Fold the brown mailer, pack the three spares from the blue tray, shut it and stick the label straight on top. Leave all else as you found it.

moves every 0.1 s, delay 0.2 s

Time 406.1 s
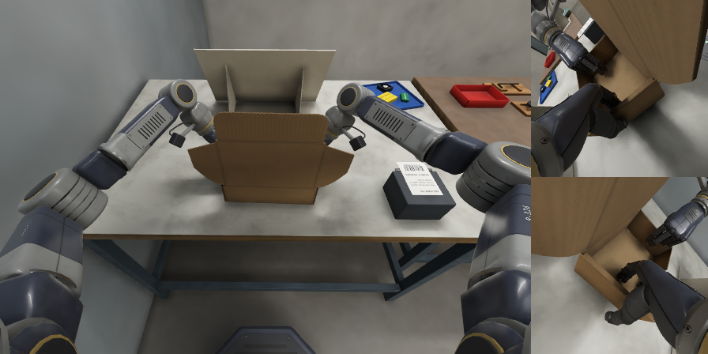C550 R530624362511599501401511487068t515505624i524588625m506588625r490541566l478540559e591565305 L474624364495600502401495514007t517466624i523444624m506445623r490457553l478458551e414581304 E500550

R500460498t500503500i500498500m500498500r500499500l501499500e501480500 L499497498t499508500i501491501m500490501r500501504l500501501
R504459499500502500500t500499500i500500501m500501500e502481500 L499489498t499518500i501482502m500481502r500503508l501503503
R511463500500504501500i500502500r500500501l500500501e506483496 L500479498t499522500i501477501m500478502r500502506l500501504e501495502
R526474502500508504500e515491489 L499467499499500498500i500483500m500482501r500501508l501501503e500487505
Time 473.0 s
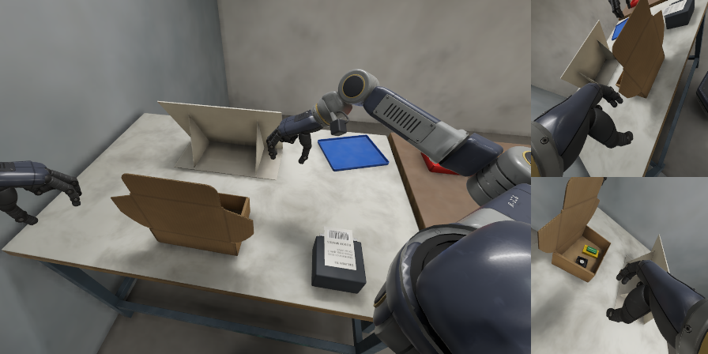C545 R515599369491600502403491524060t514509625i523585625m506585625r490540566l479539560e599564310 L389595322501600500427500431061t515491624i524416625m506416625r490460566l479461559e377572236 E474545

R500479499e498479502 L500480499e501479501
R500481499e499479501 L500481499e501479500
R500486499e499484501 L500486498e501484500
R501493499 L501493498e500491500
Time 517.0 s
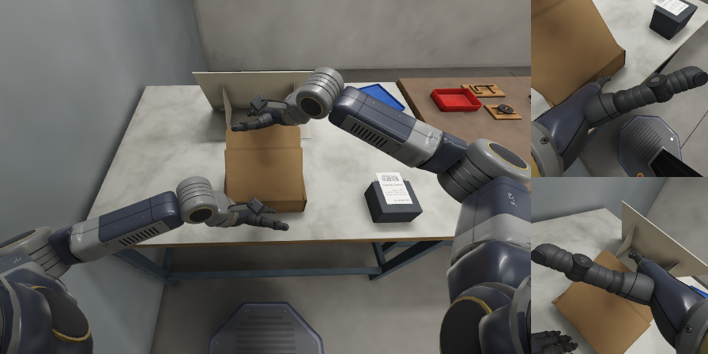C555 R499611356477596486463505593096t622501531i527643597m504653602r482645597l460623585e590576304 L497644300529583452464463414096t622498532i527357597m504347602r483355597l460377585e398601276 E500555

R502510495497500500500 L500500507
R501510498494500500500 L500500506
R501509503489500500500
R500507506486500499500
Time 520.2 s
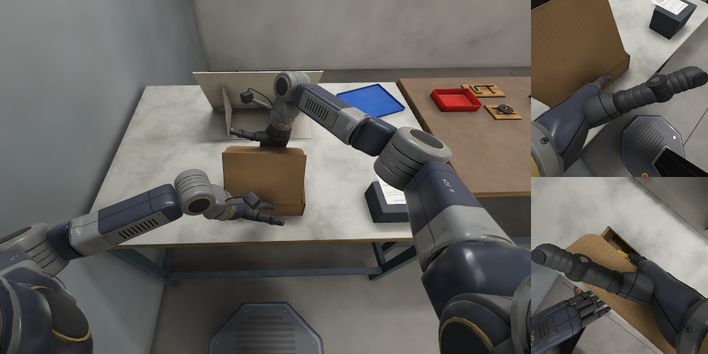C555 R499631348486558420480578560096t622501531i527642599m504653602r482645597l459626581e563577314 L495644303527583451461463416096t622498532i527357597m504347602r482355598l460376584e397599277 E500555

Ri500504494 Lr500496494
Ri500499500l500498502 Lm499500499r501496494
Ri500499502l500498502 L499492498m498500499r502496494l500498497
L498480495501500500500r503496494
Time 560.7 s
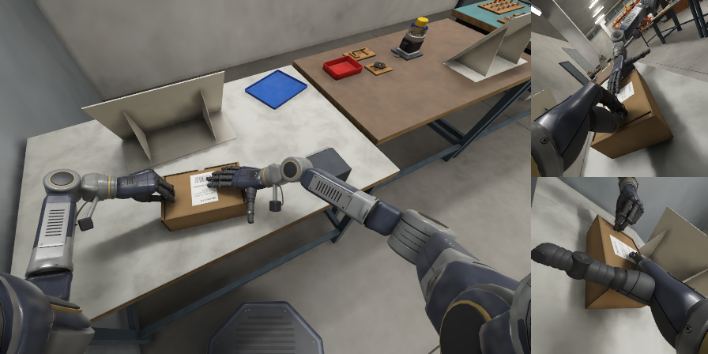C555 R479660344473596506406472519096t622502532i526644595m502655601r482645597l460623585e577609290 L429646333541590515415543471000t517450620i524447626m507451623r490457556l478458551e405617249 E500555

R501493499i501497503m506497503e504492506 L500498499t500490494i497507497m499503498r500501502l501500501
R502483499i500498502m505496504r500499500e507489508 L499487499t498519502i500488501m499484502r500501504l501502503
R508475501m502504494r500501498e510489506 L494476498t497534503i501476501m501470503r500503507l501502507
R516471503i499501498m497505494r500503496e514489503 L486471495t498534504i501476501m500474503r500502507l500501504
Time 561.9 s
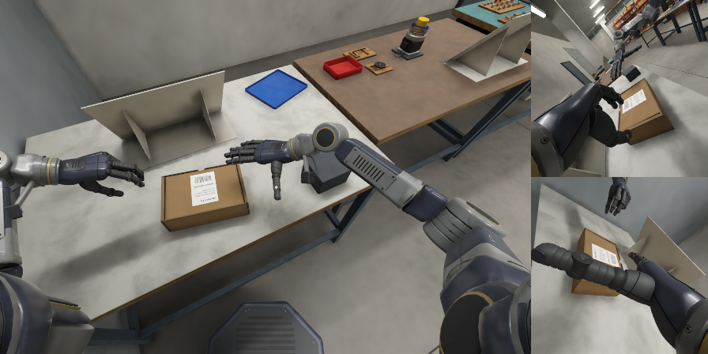C555 R497635347475597506405474520096t622502532i527644597m504654601r482646596l460623585e591599290 L412623328540590514414543471053t514487624i524419626m506419625r490460566l479460559e394607249 E500555

L501499499
hold
hold
hold
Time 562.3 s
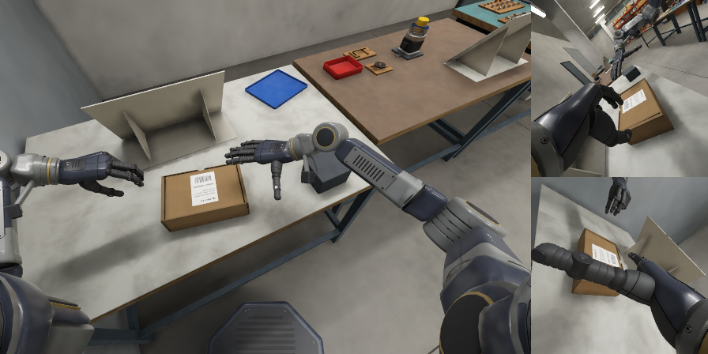C555 R496635347475597505405474520096t622502532i527644597m504654601r482647596l460623585e591599290 L412623328540590514414543471052t515487624i524420625m506419625r490460566l479460559e394607249 E500555

hold
hold
hold
hold
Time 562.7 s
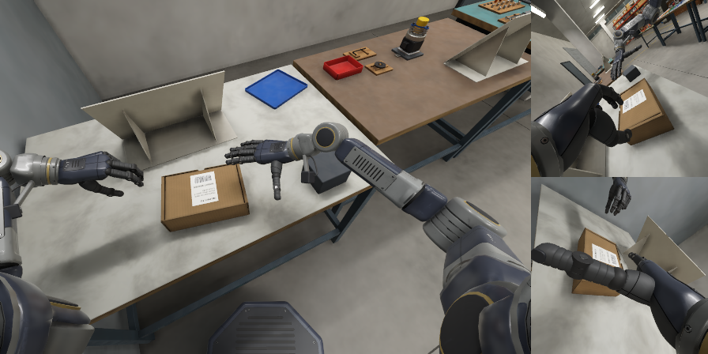C555 R496635347475597505405474520096t622502532i527644597m504654601r482647596l460623585e591599290 L412623328540590514414543471052t515487624i524420625m506419625r490460566l479460559e394607249 E500555

done
